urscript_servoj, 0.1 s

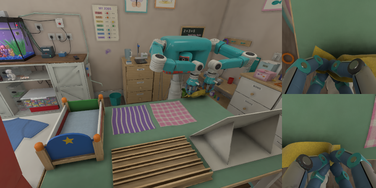R joints 77 38 -79 116 -102 84 49, 354 -91 65, 0 0 -100, -72 -70 0, 3, tips 0 -6 124, 10 0 123, 0 10 123, -6 0 123. L joints 77 33 -78 112 -102 85 49, 355 61 65, 0 0 -100, 70 -71 0, 0, tips 0 6 121, 8 0 121, 0 -7 124, -9 0 122. Torso joints 393. Base. Camera 1100 -691 546, -84 23 -50, 25 97 3
servoj([1.3390, 0.6649, -1.3709, 2.0305, -1.7754, 1.4721, 0.8590]) # right
rq_move(250) # right
set_thumb([0.000, -0.006, 0.124]) # right
set_index([0.010, 0.000, 0.123]) # right
set_middle([0.000, 0.010, 0.123]) # right
set_ring([-0.006, 0.000, 0.123]) # right
servoj([1.3526, 0.5712, -1.3634, 1.9626, -1.7854, 1.4877, 0.8626]) # left
rq_move(255) # left
set_thumb([0.000, 0.006, 0.121]) # left
set_index([0.008, 0.000, 0.121]) # left
set_middle([0.000, -0.007, 0.124]) # left
set_ring([-0.009, 0.000, 0.122]) # left
set_torso([0.393])
set_base([0.000, 0.000, 0.0000])

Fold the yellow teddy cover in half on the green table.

servoj([1.3330, 0.6556, -1.3739, 1.9376, -1.7779, 1.4529, 0.7763]) # right
rq_move(255) # right
set_thumb([0.000, 0.030, 0.086]) # right
set_index([-0.035, 0.000, 0.067]) # right
set_middle([0.000, -0.034, 0.068]) # right
set_ring([0.035, 0.000, 0.068]) # right
servoj([1.3470, 0.5631, -1.3656, 1.8651, -1.7850, 1.4652, 0.7743]) # left
set_thumb([0.000, -0.025, 0.090]) # left
set_index([-0.032, 0.000, 0.072]) # left
set_middle([0.000, 0.037, 0.066]) # left
set_ring([0.033, 0.000, 0.070]) # left
